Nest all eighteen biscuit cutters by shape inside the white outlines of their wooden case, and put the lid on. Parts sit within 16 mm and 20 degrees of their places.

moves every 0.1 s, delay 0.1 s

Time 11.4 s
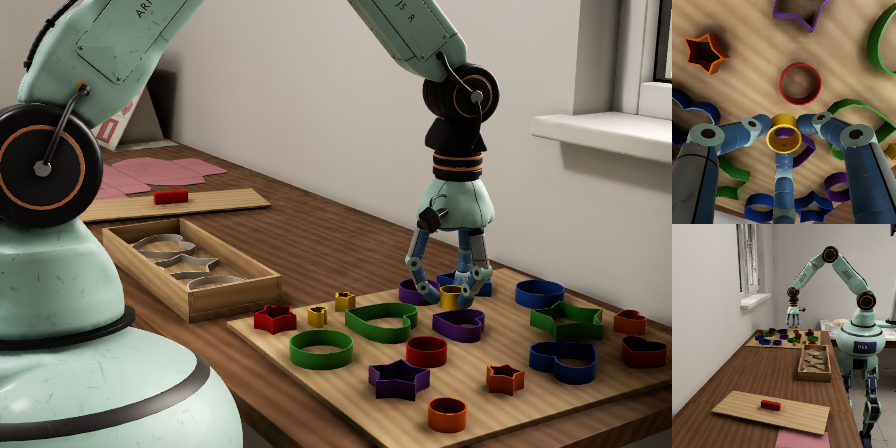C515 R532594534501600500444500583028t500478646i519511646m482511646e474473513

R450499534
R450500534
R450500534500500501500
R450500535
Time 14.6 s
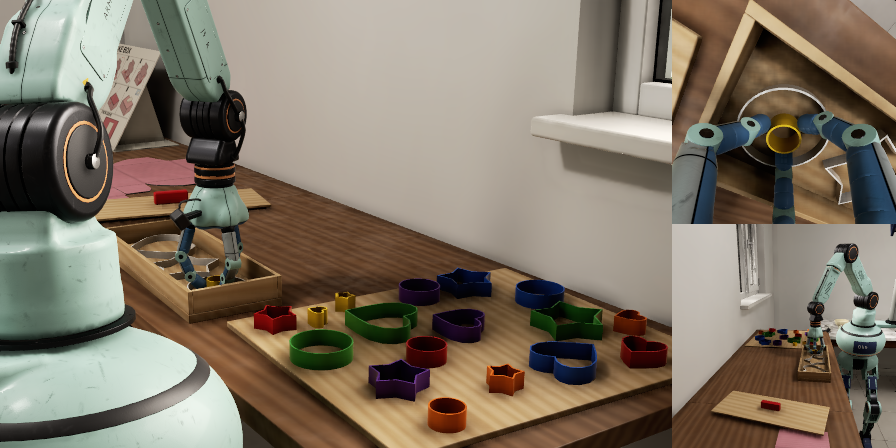C515 R453610588500600499445501584030t500477646i520512646m480511647e433476544

Rm498501500
Ri501500500m498502500
hold
Ri501500500
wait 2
R500488500
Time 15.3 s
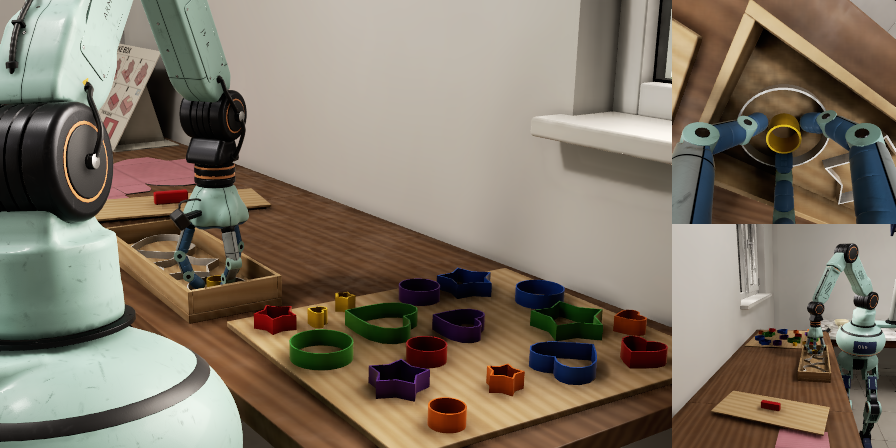C515 R453610588500600499445501584036t500474646i522513646m477513647e433476544

R501475498
R507470490500502500500
R515470480500503500500t500493500i506503500m494503500
R524476467500504500500t500490500i508504500m492504500
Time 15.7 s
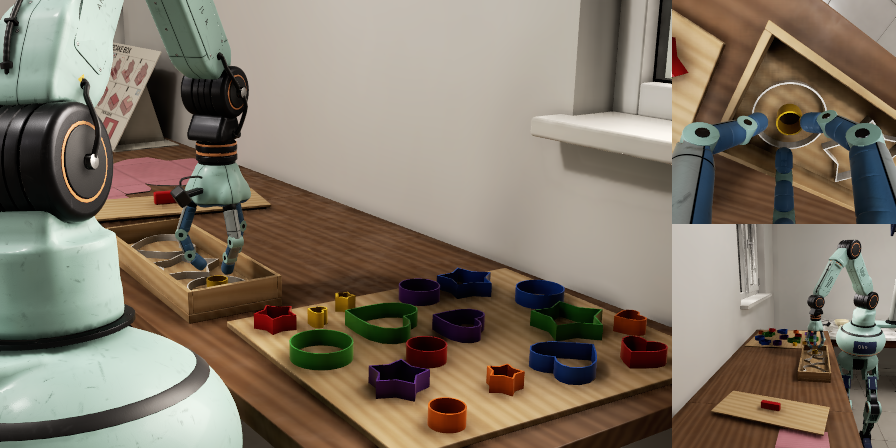C515 R455600585500600499447500584037t500474646i523513646m477513647e432471538

R531485457500504500500m493504500
R534493452499504500500
R535498450499505500500
R536500449499505499500
